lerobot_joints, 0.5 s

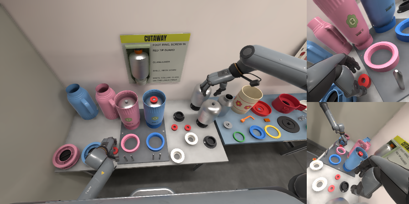R joints 47 81 -53 97 121 -61 -64, 544 -311 378, 0 0 -100, 20 98 0, 34, tips 17 21 123, 26 72 125, 6 72 125, -13 40 67. L joints -21 18 -25 92 -15 -32 37, 399 230 57, 0 0 -100, -100 0 0, 53, tips 17 -12 124, 27 -81 125, 6 -81 125, -13 -41 67. Torso joints 802. Base. Camera 125 -4 869, 61 -3 -79, -5 -100 0
{"right_j1.pos": 46.6, "right_j2.pos": 81.4, "right_j3.pos": -53.2, "right_j4.pos": 96.9, "right_j5.pos": 120.9, "right_j6.pos": -60.9, "right_j7.pos": -64.1, "right_grip.pos": 36, "right_thumb_x.pos": 16.5, "right_thumb_y.pos": 21.5, "right_thumb_z.pos": 123.3, "right_index_x.pos": 25.8, "right_index_y.pos": 72.3, "right_index_z.pos": 125.1, "right_middle_x.pos": 5.6, "right_middle_y.pos": 72.3, "right_middle_z.pos": 124.9, "right_ring_x.pos": -13.1, "right_ring_y.pos": 40.2, "right_ring_z.pos": 66.5, "left_j1.pos": -21.1, "left_j2.pos": 17.9, "left_j3.pos": -25.1, "left_j4.pos": 91.7, "left_j5.pos": -14.9, "left_j6.pos": -32.1, "left_j7.pos": 36.6, "left_grip.pos": 55, "left_thumb_x.pos": 17.2, "left_thumb_y.pos": -12.0, "left_thumb_z.pos": 124.0, "left_index_x.pos": 26.7, "left_index_y.pos": -81.1, "left_index_z.pos": 124.7, "left_middle_x.pos": 5.6, "left_middle_y.pos": -81.3, "left_middle_z.pos": 124.6, "left_ring_x.pos": -13.1, "left_ring_y.pos": -40.6, "left_ring_z.pos": 66.8, "t1.pos": 802.0, "forward.pos": 0.0, "left.pos": 0.0, "turn_left.pos": 0.0}

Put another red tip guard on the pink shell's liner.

{"right_j1.pos": 46.6, "right_j2.pos": 81.3, "right_j3.pos": -53.2, "right_j4.pos": 96.7, "right_j5.pos": 120.9, "right_j6.pos": -60.9, "right_j7.pos": -64.1, "right_grip.pos": 36, "right_thumb_x.pos": 16.6, "right_thumb_y.pos": 21.6, "right_thumb_z.pos": 123.7, "right_index_x.pos": 25.8, "right_index_y.pos": 72.4, "right_index_z.pos": 125.1, "right_middle_x.pos": 5.6, "right_middle_y.pos": 72.9, "right_middle_z.pos": 124.9, "right_ring_x.pos": -13.2, "right_ring_y.pos": 40.1, "right_ring_z.pos": 66.0, "left_j1.pos": -19.5, "left_j2.pos": 15.9, "left_j3.pos": -24.5, "left_j4.pos": 86.2, "left_j5.pos": -16.7, "left_j6.pos": -29.6, "left_j7.pos": 36.9, "left_grip.pos": 59, "left_thumb_x.pos": 17.2, "left_thumb_y.pos": -10.0, "left_thumb_z.pos": 124.0, "left_index_x.pos": 26.7, "left_index_y.pos": -83.1, "left_index_z.pos": 124.7, "left_middle_x.pos": 5.6, "left_middle_y.pos": -83.3, "left_middle_z.pos": 124.6, "left_ring_x.pos": -13.3, "left_ring_y.pos": -40.5, "left_ring_z.pos": 66.2, "t1.pos": 801.9, "forward.pos": 0.0, "left.pos": 0.0, "turn_left.pos": 0.0}
